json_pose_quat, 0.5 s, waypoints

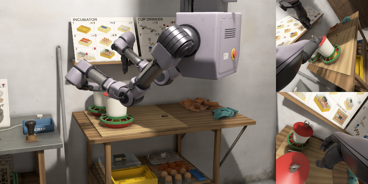R 639 -283 327, 2 0 -100, 56 -83 1, 40, tips 15 19 125, 23 74 125, 5 74 125, -11 40 65, -27 38 59. L 615 19 207, 11 -31 -95, -8 95 -31, 27, tips 55 -104 74, 30 -143 97, 5 -150 106, -20 -145 97, -44 -122 85. Base. Camera -566 1372 641, 54 -81 -21, -83 -56 0
{"right": {"position": [0.639, -0.283, 0.327], "rotation": [0.004, 0.955, 0.295, 0.010], "gripper": 0.040, "thumb": [0.015, 0.019, 0.125], "index": [0.023, 0.074, 0.125], "middle": [0.005, 0.074, 0.125], "ring": [-0.011, 0.040, 0.065], "little": [-0.027, 0.038, 0.059]}, "left": {"position": [0.615, 0.019, 0.207], "rotation": [0.051, -0.049, 0.985, -0.157], "gripper": 0.027, "thumb": [0.055, -0.104, 0.074], "index": [0.030, -0.143, 0.097], "middle": [0.005, -0.150, 0.106], "ring": [-0.020, -0.145, 0.097], "little": [-0.044, -0.122, 0.085]}, "base": [0.000, 0.000, 0.000]}

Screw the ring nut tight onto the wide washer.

{"right": {"position": [0.639, -0.286, 0.326], "rotation": [0.005, 0.955, 0.297, 0.009], "ring": [-0.012, 0.041, 0.065]}, "left": {"position": [0.614, 0.022, 0.207], "rotation": [0.049, -0.048, 0.985, -0.157], "gripper": 0.029, "thumb": [0.056, -0.105, 0.074], "middle": [0.005, -0.154, 0.102], "ring": [-0.020, -0.144, 0.097]}}
